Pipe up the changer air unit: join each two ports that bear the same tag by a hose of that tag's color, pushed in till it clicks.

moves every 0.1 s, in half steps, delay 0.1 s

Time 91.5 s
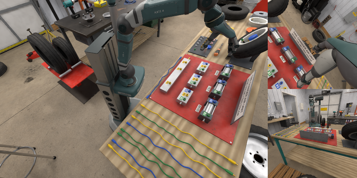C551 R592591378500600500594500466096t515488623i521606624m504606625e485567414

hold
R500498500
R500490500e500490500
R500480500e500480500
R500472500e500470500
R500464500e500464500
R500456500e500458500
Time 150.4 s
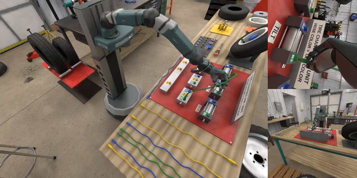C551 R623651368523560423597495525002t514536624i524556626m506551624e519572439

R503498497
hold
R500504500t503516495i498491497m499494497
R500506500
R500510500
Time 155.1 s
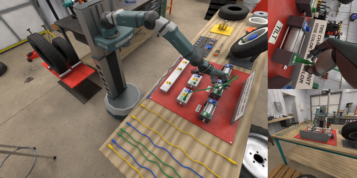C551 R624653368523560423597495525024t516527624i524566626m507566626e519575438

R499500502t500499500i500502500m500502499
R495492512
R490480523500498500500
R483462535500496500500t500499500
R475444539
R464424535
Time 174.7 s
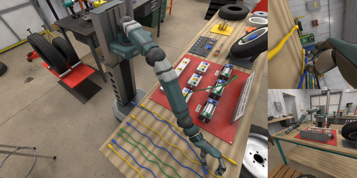C551 R576672266499567426575451455025t515527624i523568625m506568625e520596379

hold
hold
Rt501499501
hold
Rt501500501
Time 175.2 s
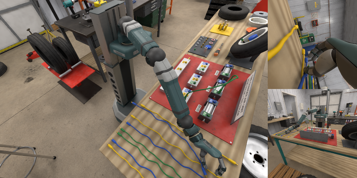C551 R576672266499567426575451455029t515524624i523568625m506568625e520596379

hold
hold
Rt500501500
hold
R497492503
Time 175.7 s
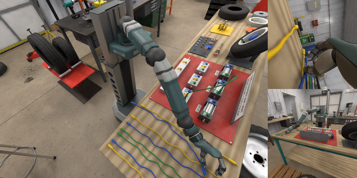C551 R576672266499567426575451455029t515524625i523568625m506568625e520596379

R493478508t500501499
R491458513
R487440518
R485434521
R486438520
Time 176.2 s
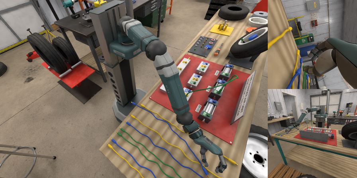C551 R574664269499567426575451455027t516526624i523568625m506568625e520584378

R489450516
R491464511
R495478506
R497492503500500500500
hold
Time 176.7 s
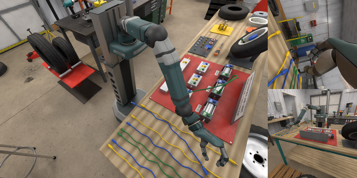C551 R572653273499567426574451455027t516525624i523568625m506568625e519569380

hold
hold
hold
B499500500
B492500500
B478500500
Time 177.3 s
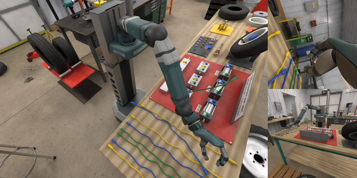C551 R572653273499567426575451455027t516525624i523568625m506568625e519569380

B463500500
B451500500
B443500500
B440500500
R500498500 B443500500
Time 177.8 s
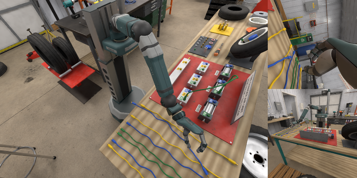C551 R554653287499567426574451455027t516525624i523568625m506568625e504569393

B451500500
B463500500
B478500500
hold
hold
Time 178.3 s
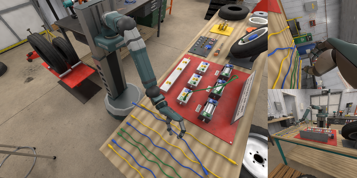C551 R538652300499567426574451455027t516525624i523568625m506568625e486569407

hold
hold
hold
hold
hold
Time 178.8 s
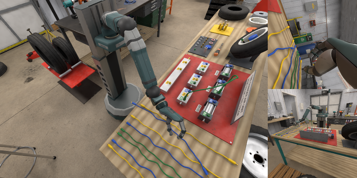C551 R539652300499567426574451455027t516525624i523568625m506568625e486569407

R487496518510502498500t500504500i500496500m500495500
R471492541520506496500
R457486563531510492500i500496500m500495500
R448484576538512490500t499503500i500496500m500495500
R441484581540516490500t499503500i500496500m500495500
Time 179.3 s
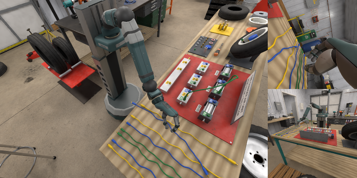C551 R532651310499578438570456444019t516529624i523564625m506563625e484558410

R438484584540518490500t500503500i500496500m500495500
R438486584542520491500t500503500i500496500m500496500
R440486583541520493500t500504500i500496500
R440486583541522493500
R440486583541524493500t500504500
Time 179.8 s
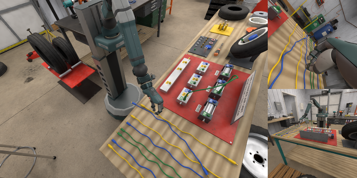C551 R517648333499595469556475421008t515534624i523558625m506557625e477537419

R442488577536524494500t500502500m500498500
R450490568532522496500t501508498i499496499m500496498
R461494551525518498500t500503499i500499499m500499499
R473496535517512499500t501509497i499495499m500496498
R484498518510506501500t499497501i501502501m500503501
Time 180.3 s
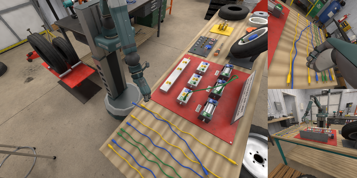C551 R505645352500600496539496408000t516540623i523554624m506554624e470524428

hold
hold
hold
R515512489
R532526478500496500500
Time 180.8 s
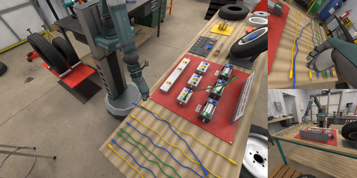C551 R504645353500600498537499407004t515538624i524556625m506556625e469523429

R551540465500494500500
R561548457500494500500
R565550455500492500500
R566552457500492500500
R562554458500494500500
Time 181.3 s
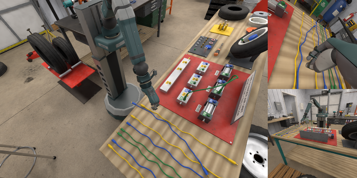C551 R518657343500600499543500410004t515537624i524556625m506556625e477535420

R554556465500494500500
R535558477
R518556489
R507546495
R503534500
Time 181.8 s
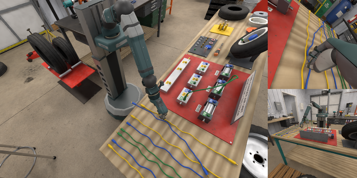C551 R527672336500600500546500411004t515537624i524556625m506556625e484552412

R502522501500500500500
R497512503
R483508514500502500500
R467508527500504500500
R448506542500504500500t500498501
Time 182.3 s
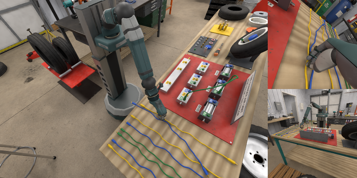C551 R526675337500600500545499411002t515540623i524558626m506556625e484555411

R432506555502506501500
R425506560502508501500t500496502i499498499
R425508560502508501500
R432508555502508501500t499495502i499497499
R439506550502506501500t498493502
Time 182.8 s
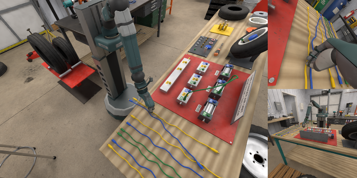C551 R510675351501600499540499408000t517542623i523556625m506557625e479545413

R451506539503506503500t498491502
R465504528t498484502i501506500m500506500
R479484516502502501500t498476501i501513500m500513500
R489460509500498503500t498476500m500514500
R492438509499486510500t499488499m500507500
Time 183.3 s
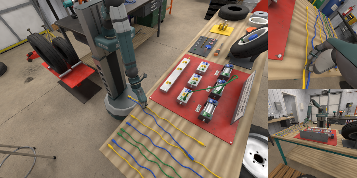C551 R501673358500600500537500407024t515525625i524563625m506565625e474540415

R490436518499472520500t500502499m500501500
R486452522499460528500t501507500m500498500
R485474527498454533500t501507500
R484486528498450533500
R482490530498450533500
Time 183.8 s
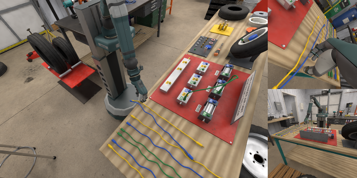C551 R497661363479598494563509423028t515524624i524568625m506568625e472529424

R482488530500450531500
R482488530498450530500
R482488530498448530500
R481490531498448530500
R480488530499448528500
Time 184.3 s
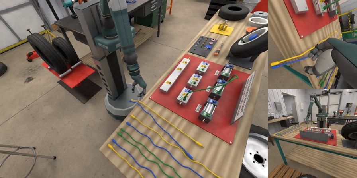C551 R491657371459588477586529458027t515525624i524568625m506568625e471524429

R478488531499448528500
R478488531501446527500
R478492531501446527500
R477500530499446526500
R477514530500448524500
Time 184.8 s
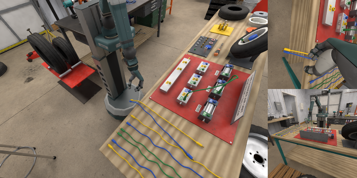C551 R486654378455577455586551501027t515525624i524568625m506568625e469519434

R482542521503460518500
R488568514502474513500
R493576505500488506500
R497568503
R500552503500500500500
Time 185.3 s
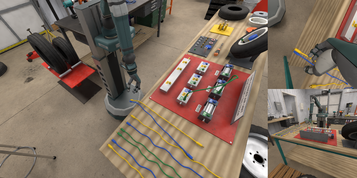C551 R482668382460572444576561523027t515525624i524568625m506568625e472526427

R502536501
R501518498
hold
hold
hold
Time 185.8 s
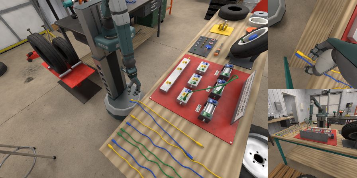C551 R482674382460572444576561523027t515525624i524568625m506568625e475532422

R502514504500502497500
R505530507498506496500
R507546511498510493500
R507556511498512493500
R508558507498514493500
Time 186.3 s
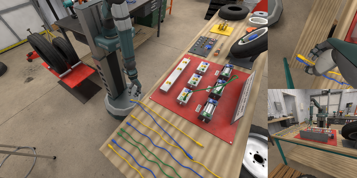C551 R483682384459573445579558518027t515525624i524568625m506568625e477537419

R506552500498512493500
R501536490498508496500
R496520480498506499500
R496512480
R498508487500502500500
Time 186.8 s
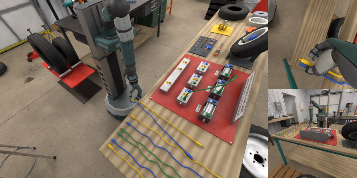C551 R483692381457574448583555510027t515525624i524568625m506568625e479548412

R500504494
R500500497
hold
Rt500504500i500497500m500496500
hold
Rt500504500i500497500m500496500
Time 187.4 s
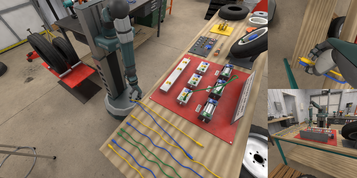C551 R483693380457574448583555510024t515527624i524567625m506566625e479549411

Rt500504500i500496500m500496500
Rt500504500m500496500
Ri500496500m500495500
Rt500504500i500496500m500495500
Rt500504500i500496500m500495500
Rt500504500i500496500m500495500
